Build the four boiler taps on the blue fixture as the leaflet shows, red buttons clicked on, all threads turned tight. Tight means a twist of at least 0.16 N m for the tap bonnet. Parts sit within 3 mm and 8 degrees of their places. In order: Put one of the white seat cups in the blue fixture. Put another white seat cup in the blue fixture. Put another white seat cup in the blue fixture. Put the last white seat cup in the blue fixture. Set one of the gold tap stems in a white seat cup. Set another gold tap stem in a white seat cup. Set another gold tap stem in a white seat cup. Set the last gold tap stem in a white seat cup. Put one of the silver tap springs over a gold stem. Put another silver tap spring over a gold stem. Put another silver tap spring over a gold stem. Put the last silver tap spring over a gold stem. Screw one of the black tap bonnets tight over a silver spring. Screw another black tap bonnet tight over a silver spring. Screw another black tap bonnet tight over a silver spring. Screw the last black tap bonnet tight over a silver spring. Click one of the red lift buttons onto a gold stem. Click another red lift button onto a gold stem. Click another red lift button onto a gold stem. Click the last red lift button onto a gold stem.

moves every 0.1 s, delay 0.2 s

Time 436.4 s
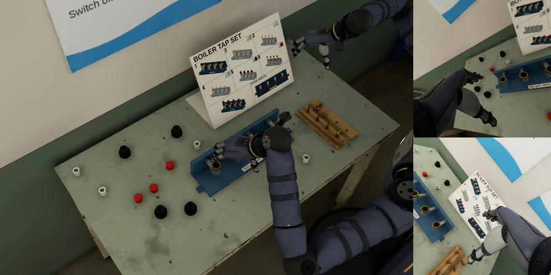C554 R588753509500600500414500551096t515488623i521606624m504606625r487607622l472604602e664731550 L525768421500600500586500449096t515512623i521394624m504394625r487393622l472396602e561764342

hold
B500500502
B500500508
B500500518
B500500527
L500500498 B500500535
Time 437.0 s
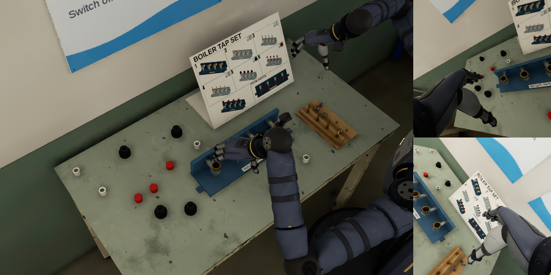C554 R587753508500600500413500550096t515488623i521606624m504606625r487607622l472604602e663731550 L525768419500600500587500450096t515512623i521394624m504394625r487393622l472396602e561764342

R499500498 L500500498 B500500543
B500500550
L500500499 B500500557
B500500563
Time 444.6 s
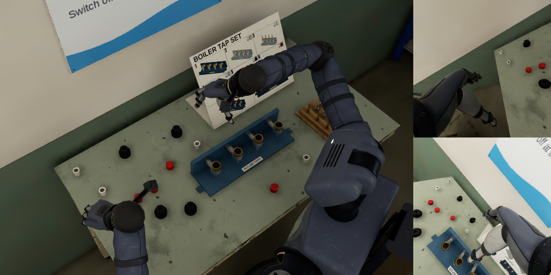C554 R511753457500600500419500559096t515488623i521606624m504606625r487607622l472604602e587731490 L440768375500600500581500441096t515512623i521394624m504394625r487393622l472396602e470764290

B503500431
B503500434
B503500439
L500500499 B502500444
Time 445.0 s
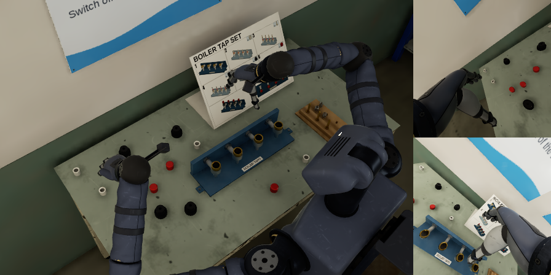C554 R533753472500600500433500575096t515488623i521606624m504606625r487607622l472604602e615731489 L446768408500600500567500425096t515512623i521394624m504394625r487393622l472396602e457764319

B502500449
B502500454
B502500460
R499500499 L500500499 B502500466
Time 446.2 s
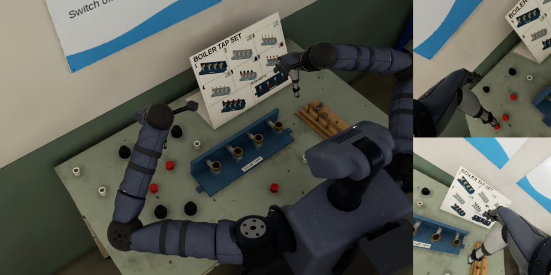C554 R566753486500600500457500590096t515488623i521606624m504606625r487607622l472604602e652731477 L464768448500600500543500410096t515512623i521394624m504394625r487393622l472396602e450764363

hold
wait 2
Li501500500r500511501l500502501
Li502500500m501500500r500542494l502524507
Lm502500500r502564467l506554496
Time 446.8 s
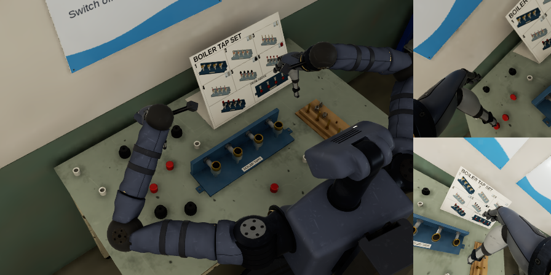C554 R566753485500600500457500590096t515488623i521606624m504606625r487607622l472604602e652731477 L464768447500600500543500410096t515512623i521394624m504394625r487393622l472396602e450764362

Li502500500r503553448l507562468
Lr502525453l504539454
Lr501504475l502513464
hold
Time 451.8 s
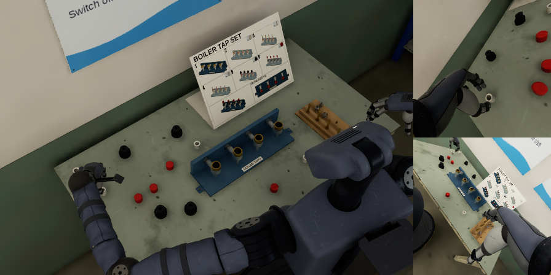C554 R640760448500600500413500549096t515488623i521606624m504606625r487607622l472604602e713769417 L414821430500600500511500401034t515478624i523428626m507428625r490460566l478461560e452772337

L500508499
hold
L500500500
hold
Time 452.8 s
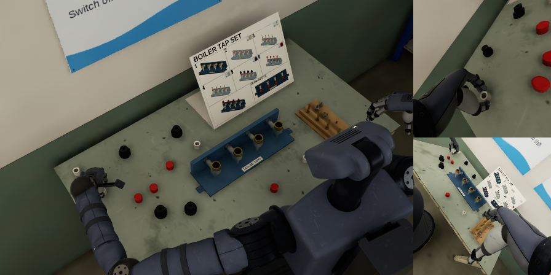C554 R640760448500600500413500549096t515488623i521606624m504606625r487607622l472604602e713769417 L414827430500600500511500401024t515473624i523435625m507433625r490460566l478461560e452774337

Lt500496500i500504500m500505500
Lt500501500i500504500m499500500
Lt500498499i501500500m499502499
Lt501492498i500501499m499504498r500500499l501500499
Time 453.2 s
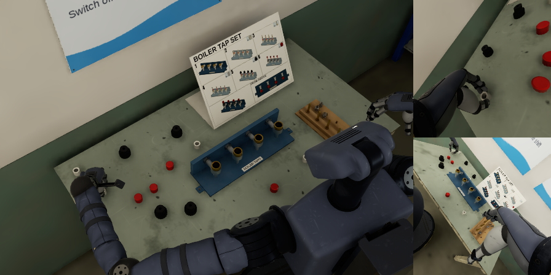C554 R640760448500600500413500549096t515488623i521606624m504606625r487607622l472604602e713769417 L414827430500600500511500401018t515471625i523439625m507437626r490460566l478461560e452774337

Lt501487497i499502499m500506498r500500497l501500497
Li499504499m500505498
L500499500i499504499m500506498r500500497
L501492500r500500497l501499497
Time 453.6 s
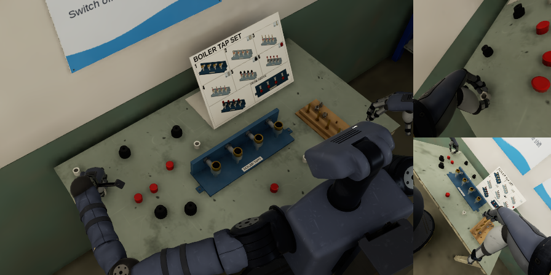C554 R640760448500600500413500549096t515488623i521606624m504606625r487607622l472604602e713769417 L414827430500600500511500401016t515470624i524440625m506437625r490460565l479461559e452774337

L502484501t500491498
L508478502r500500497
L517477503500502500500r500500497l500500498
L532478504500504500500
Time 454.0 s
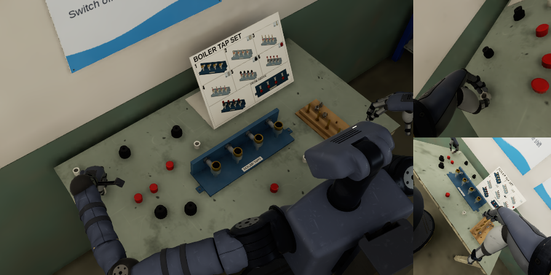C554 R640760448500600500413500549096t515488623i521606624m504606625r487607622l472604602e713769417 L414824430500600500511500401015t515469624i523441625m506437625r490460561l479460555e452773337

L546479507500505500500t501494498i500503499m500503499r500499497l500500498
L556482508500505500500t501495498i500503499m500503499l500499498
L560484509500505500500t499502502i501501501m500501502r500500508l500501507
L562486509500506499500t499504503i501500502m500501502
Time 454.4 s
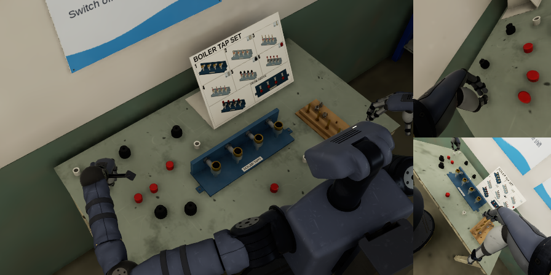C554 R640760448500600500413500549096t515488623i521606624m504606625r487607622l472604602e713769417 L427815432500600500506500400001t516460622i523444624m506443623r490460559l479460553e452768333

L562486510500507499500t499503503i501501502m500501502e499500503
L562486510500506499500t500498501i500504501m500504501e498503510
L550489508500505500500t500495500m500505500
L526495504t500496499i499503499m500502499
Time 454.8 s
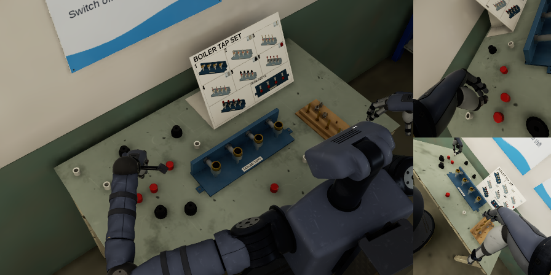C554 R640760448500600500413500549096t515488623i521606624m504606625r487607622l472604602e713768417 L453808435500600500498500400002t515462624i524445626m506445625r490460566l479461559e452766332

Lt501490497i498506498m500505498r500500498l500500498
L499500500500500499500t501486495i498508497m500506497r500500497l501500497
Lt501490497i499505498m500505498
Lt500497499i500503499m500501499r500500497l501499497
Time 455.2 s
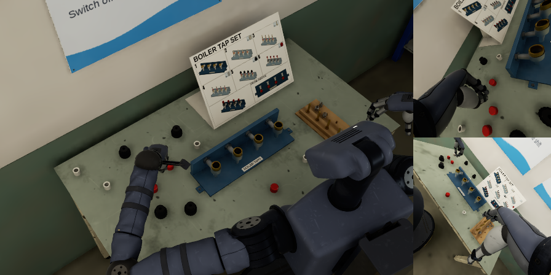C554 R640760448500600500413500549096t515488623i521606624m504606625r487607622l472604602e713768417 L466805437499600500493500400000t515457624i523449626m506449625r490460565l479461559e452768335

Lr500500497
Li499502499
hold
L500495500t500500499i500499500m500499500
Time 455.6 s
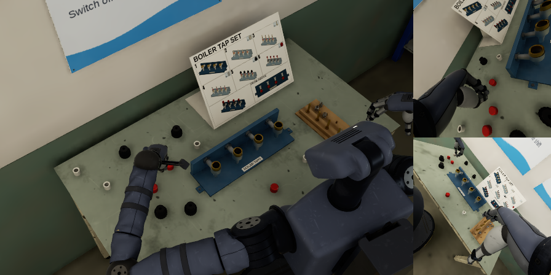C554 R640760448500600500413500549096t515488623i521606624m504606625r487607622l472604602e713768417 L466805437500600500493500400000t515457624i524449626m506449625r490460562l479460556e452768335

L499489500t500510501i501490501m500490501r500500502l500500502
L496486500t500519501i500483501m500482501r500500504l500500503
L491488499t500519501i501482500m500483500
L481493498i499486500m500488500
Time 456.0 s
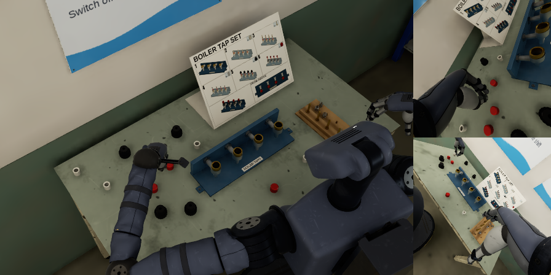C554 R640760448500600500413500549096t515488623i521606624m504606625r487607622l472604602e713768417 L466802437500600500493500400002t515462624i524445626m506444625r491460562l479460556e451768336

L471499498i500494499r500500502l500500502
L459508498
L450516497l500501501
L445521497
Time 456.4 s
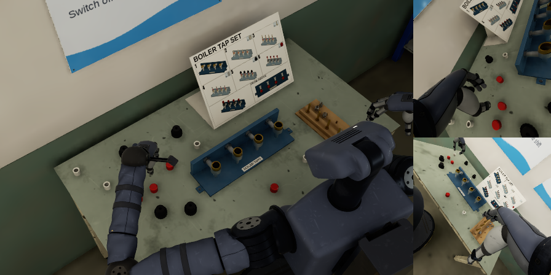C554 R640760448500600500413500549096t515488623i521606624m504606625r487607622l472604602e713769417 L456801437500600500493500400033t515477625i524429626m506429626r491460566l479460559e451767335

L444523497
L446523497
L450524497
L461523497
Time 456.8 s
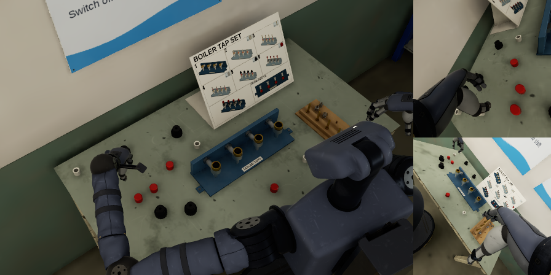C554 R640760448500600500413500549096t515488623i521606624m504606625r487607622l472604602e713769417 L433809436500600500493500400034t515478625i524429625m506428626r491460566l479461560e452769336

L473521498
L485518499
L494515500
L498509500
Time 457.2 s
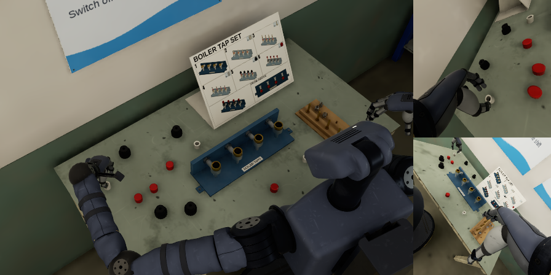C554 R640760448500600500413500549096t515488623i521606624m504606625r487607622l472604602e713769417 L418819435500600500493500400034t515478625i524429625m506428626r491460566l479461559e452774342

hold
L500500500
hold
hold
hold
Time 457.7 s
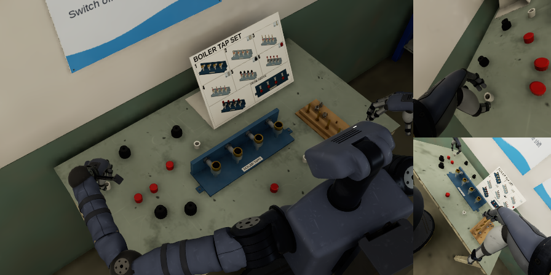C554 R640760448500600500413500549096t515488623i521606624m504606625r487607622l472604602e713769417 L417822435500600500493500400034t515478625i524429625m506428626r491460566l479461559e452776343

L499506500
L498512501
L499514501
L500512500
L500507500
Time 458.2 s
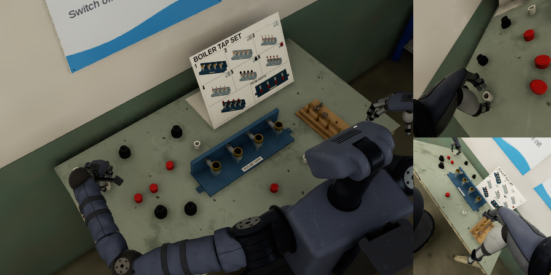C554 R640760448500600500413500549096t515488623i521606624m504606625r487607622l472604602e713768417 L416826435500600500493500400034t515478625i524429625m506428626r491460566l479461559e452777344

L500502500
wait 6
Lt500493500i500505500m500506500
hold
Li500505500m500506500
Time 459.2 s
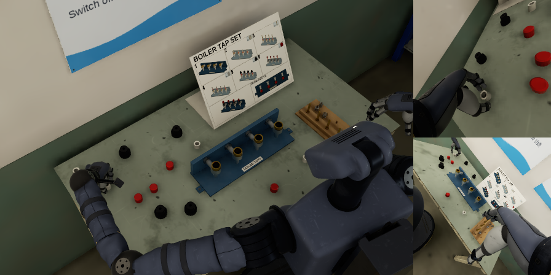C554 R640760448500600500413500549096t515488623i521606624m504606625r487607622l472604602e713768417 L416828435500600500493500400034t515478625i524429625m506428626r491460566l479461559e453778344

L500500499t500494500i500505500m500506500
Lt500495500i500505500m500506500
Lt500495500i500505500m500506500
Lt500500499i500506500m500501499
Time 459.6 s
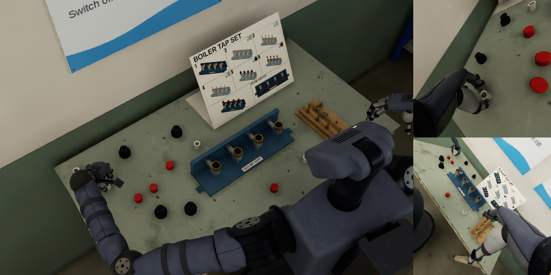C554 R640760448500600500413500549096t515488623i521606624m504606625r487607622l472604602e713768417 L416828435500600500493500400021t515471625i524434625m506435626r491460566l479461559e453778344

Lt500496499i499501500m500503499
Lt500490497i499503499m500505498r500500499l500500499
Lt501484496i499504498m500507497r500500497l500500497
L500496500t501486496l501500497
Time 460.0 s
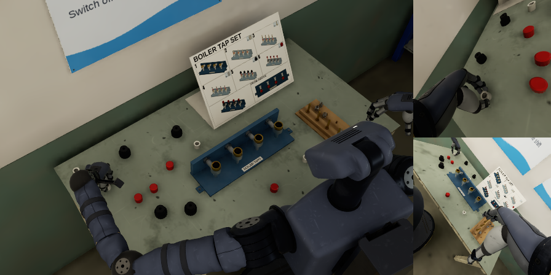C554 R640760448500600500413500549096t515488623i521606624m504606625r487607622l472604602e713768417 L416828435500600500493500400017t515471625i524439626m506438626r491460566l479461559e453778344

L501488500r500500497
L504481501t501488497r499500497l501499497
L511478501
L523477502500501500500r500500497e498487490
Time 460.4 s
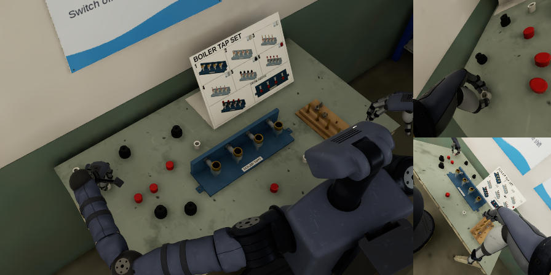C554 R640760448500600500413500549096t515488623i521606624m504606625r487607622l472604602e713769417 L416826435500600500493500400015t515468625i524438625m507438626r491460563l479461557e452777343

L538478503500502500500m499507498r500500497l500500498e498485487
L549480505500503500500
L557483505500503499500t501487496i498506498r500499497l500500498
L560485506500502499500t501485496m500508497l500499498
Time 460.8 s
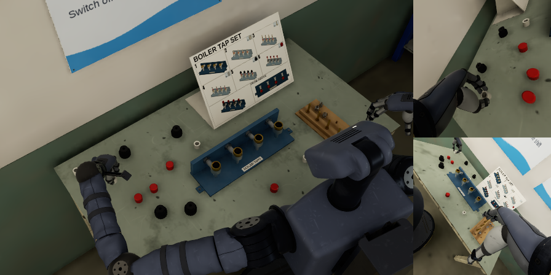C554 R640760448500600500413500549096t515488623i521606624m504606625r487607622l472604602e713768417 L426816436499600500492500400015t515469625i524438625m507438626r490460560l479460554e452772339

L561486506500502499500t501484495i498507498m500509496
L561486506500503499500i499507498r500499499
L561486506500503499500l500499499
L560486506500503500500r499499499
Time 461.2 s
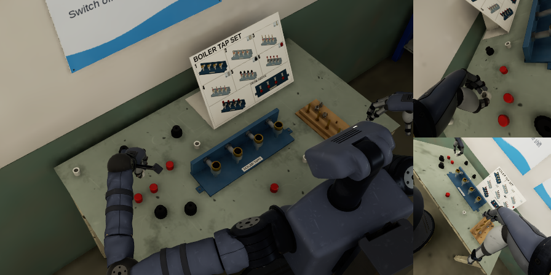C554 R640760448500600500413500549096t515488623i521606624m504606625r487607622l472604602e713768417 L451810438500600500488500401015t515468625i523438625m506438626r490459557l479459551e452769336

L560486506500503500500
L561485506500503499500
L561486506499503499500
L557488506499503500500e501512540
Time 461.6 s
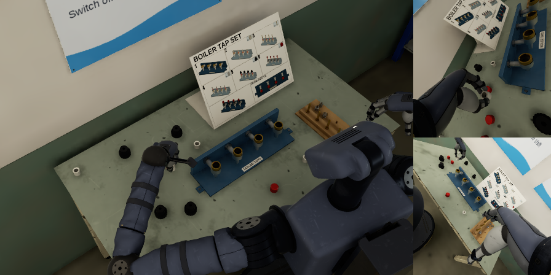C554 R640760448500600500413500549096t515488623i521606624m504606625r487607622l472604602e713768417 L477804440499600500484500401015t515468625i524438625m507438626r490458556l478459551e451772341

L552490506500503500500
L542495504
L530502502
L517507501500501500500
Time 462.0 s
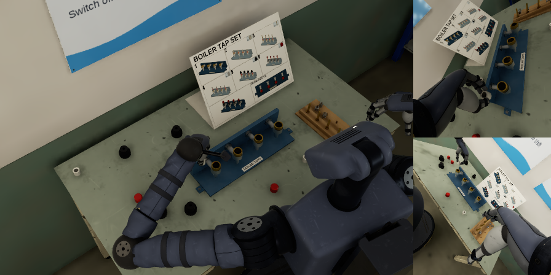C554 R640760448500600500413500549096t515488623i521606624m504606625r487607622l472604602e713769418 L504798443500600500480500402015t515468625i524438625m507438626r490458556l478458551e453779361

L508510501t500489497i499505499m499506498r500499499
L504510500
Li499505498
Lm500507497
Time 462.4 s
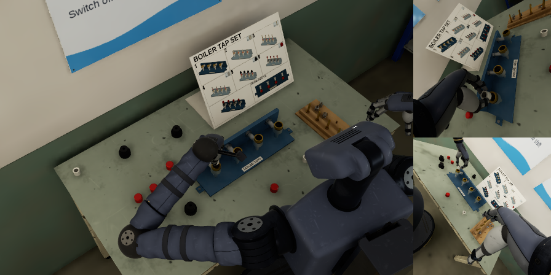C554 R640760448500600500413500549096t515488623i521606624m504606625r487607622l472604602e713769417 L510801443500600500479500402015t515468625i524438626m506438626r490458556l478458551e454781364

hold
hold
hold
L499502499
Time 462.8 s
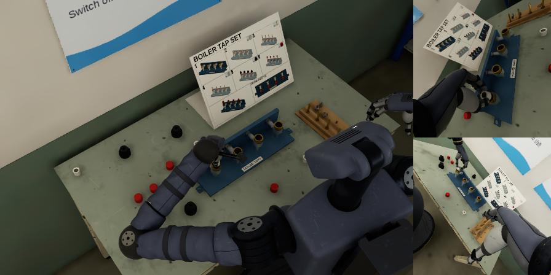C554 R640760448500600500413500549096t515488623i521606624m504606625r487607622l472604602e713769417 L511802443500600500479500402015t515468625i524438625m506438626r490457556l478458550e454782364

L500503499
L500504499
L500505499
L500506500
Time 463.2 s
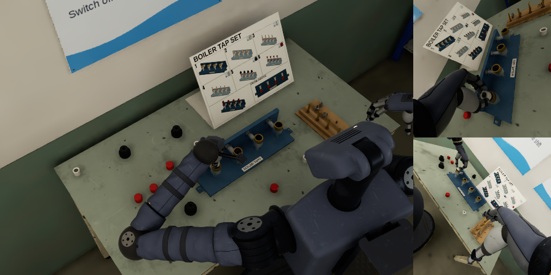C554 R640760448500600500413500549096t515488623i521606624m504606625r487607622l472604602e713769417 L511803443500600500479500402015t515468625i524438625m506438626r490457556l478458550e454782363

L500505500
L500506500
L500506500
hold
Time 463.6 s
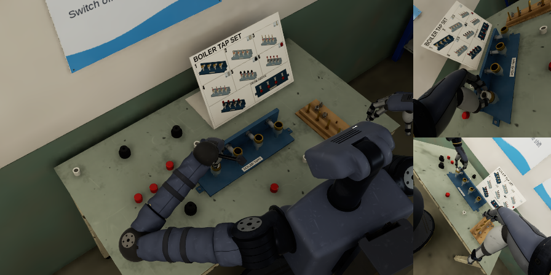C554 R640760448500600500413500549096t515488623i521606624m504606625r487607622l472604602e713769417 L511805443500600500479500402015t515468625i524438625m506438626r490457556l478458550e454783362

hold
hold
Lt500494499i500503500m500503499
Lt500499500i500501500m500501500
Lt500501500i500498500m500498500
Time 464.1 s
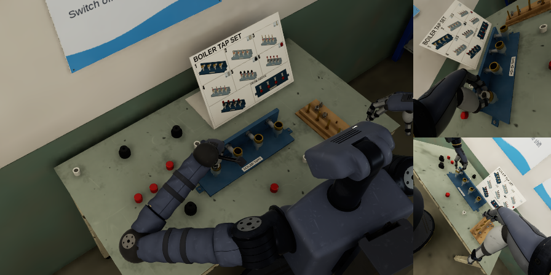C554 R640760448500600500413500549096t515488623i521606624m504606625r487607622l472604602e713769417 L511806443500600500479500402015t515468625i524438625m506438626r490457556l478458550e455783362

Lt500502500i500497500m500497500
Lt500503500i500496500m500496500
Lt500508500i500492500m500492500r500501502l500501501
Lt500508499m500492499r500502506l500501503
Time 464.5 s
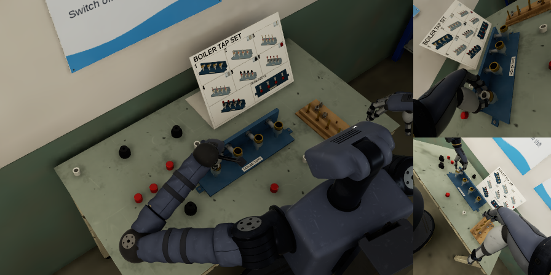C554 R640760448500600500413500549096t515488623i521606624m504606625r487607622l472604602e713769417 L511806443500600500479500402019t515470625i524436625m506436626r490457556l478458550e455783362

Lm500495499r500501504l501502506
Lt500502499r500501503l501502506
Lr500501505l500500502
L500497500l500500502
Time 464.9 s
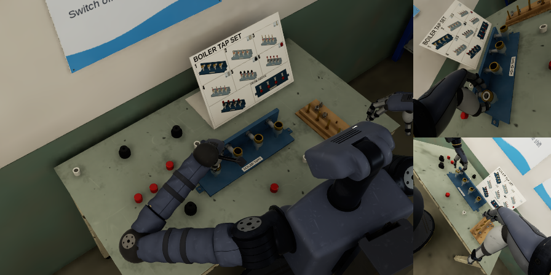C554 R640760448500600500413500549096t515488623i521606624m504606625r487607622l472604602e713769417 L511806443500600500479500402034t515478624i524429625m506428625r490459560l478460553e455783362

L499490500r500500504l500500502
L495485500500499500500r500500502
L489484500500497500500
L478488501500494500500r500500501l501500501
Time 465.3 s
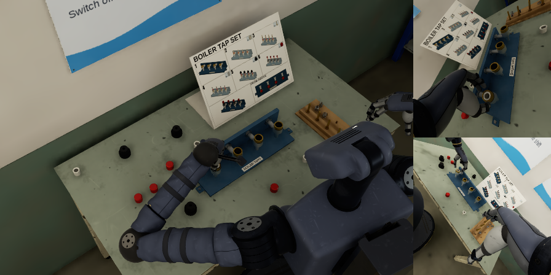C554 R640760448500600500413500549096t515488623i521606624m504606625r487607622l472604602e713769417 L510805443500600500479500402035t515478624i524429625m506428625r490460565l478461557e454783362

L465493501500490500500
L453500502500487499500
L444506502500484499500l500500501
L439509503500483500500
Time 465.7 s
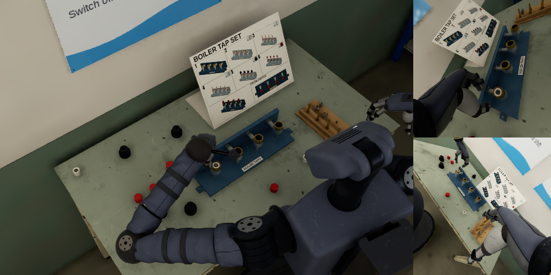C554 R640760448500600500413500549096t515488623i521606624m504606625r487607622l472604602e713769417 L501799443500600500487500401035t515478624i524428625m506428625r490460566l479461559e453779359

L437509503500483501500
L437509503500483501500
L437510503500482501500
L437510503500482500500
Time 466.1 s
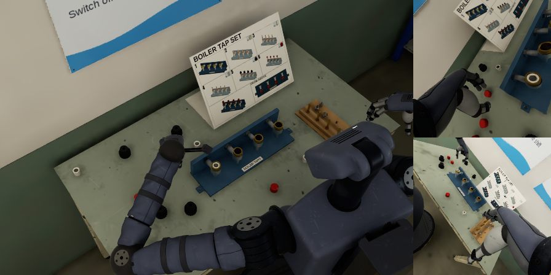C554 R640760448500600500413500549096t515488623i521606624m504606625r487607622l472604602e713769417 L476803445501600500511500401035t515478624i524428625m506428625r490460566l479461560e451775348

L437510503501483500500
L437510503500483501500
L438510503500482501500e500502508
L438509504500482501500e500502512
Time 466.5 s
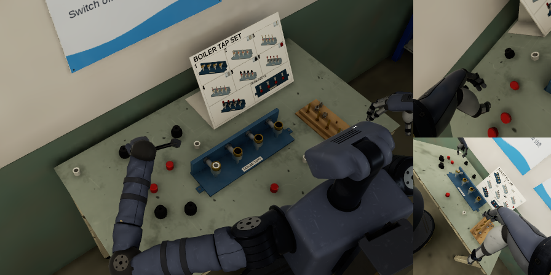C554 R640760448500600500413500549096t515488623i521606624m504606625r487607622l472604602e713769417 L449807446501600500536500407035t515478624i524428625m506428625r490460566l479461560e451774345

L438509504500483501500e500503517
L438510504500483501500
L438510504501482501500
L440510504501483501500
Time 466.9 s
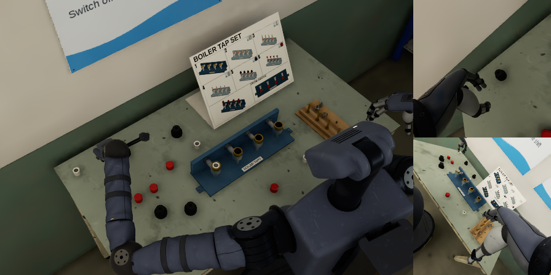C554 R640760448500600500413500549096t515488623i521606624m504606625r487607622l472604602e713769417 L422811448501600500559499419035t515478624i524428625m506428625r490460566l479461560e451775350

L444511504500484501500
L455513504500487501500
L470514503500491501500
L482514502500495502500
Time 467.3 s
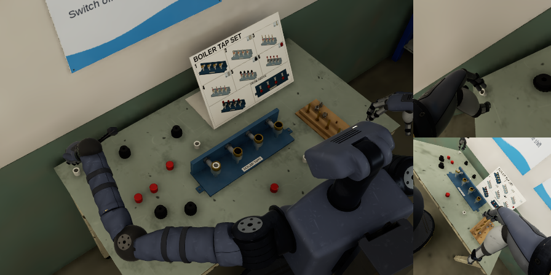C554 R640760448500600500413500549096t515488623i521606624m504606625r487607622l472604602e713769417 L396816449501600500577499436035t515478624i524428625m506428625r490460566l479461560e453777363

L492513502
L497510501500499501500
L500505501
hold
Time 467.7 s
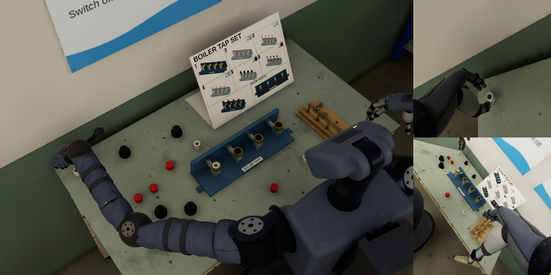C554 R640760448500600500413500549096t515488623i521606624m504606625r487607622l472604602e713769417 L387822450500600500583500444035t515478624i524428625m506428625r490460566l479461560e454778371

hold
L500500500
hold
hold
hold
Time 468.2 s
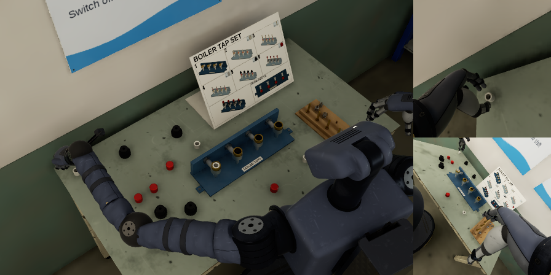C554 R640760448500600500413500549096t515488623i521606624m504606625r487607622l472604602e713769417 L387823450500600500583500444035t515478624i524428625m506428625r490460566l479461560e455778371

L501505500
L501511500
L500513500
L500511500
hold
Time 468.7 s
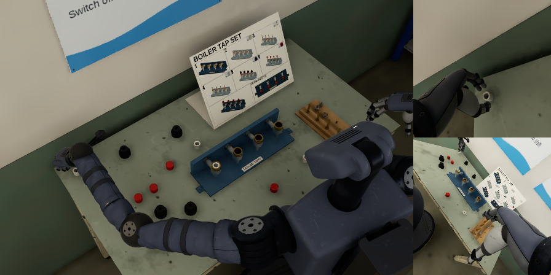C554 R640760448500600500413500549096t515488623i521606624m504606625r487607622l472604602e713769417 L387826450500600500583500444035t515478624i524428625m506428625r490460566l479461560e455779371

hold
hold
L500500499t500496500i500505500m500505500
hold
Lt500496500i500505500m500505500
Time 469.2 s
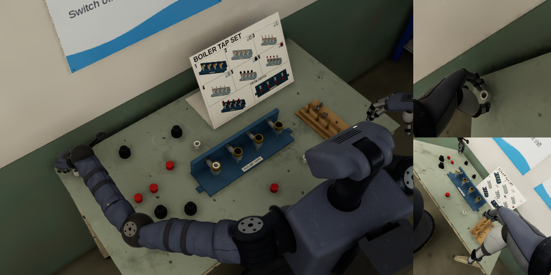C554 R640760448500600500413500549096t515488623i521606624m504606625r487607622l472604602e713769417 L387828450500600500583500444035t515478624i524428625m506428625r490460566l479461560e455780372

Lt500497500i500506500m500505500
Lt500497500i500505500m500505500
Lt500497500i500506500m500505500
Lt500496500i500506500m500505500
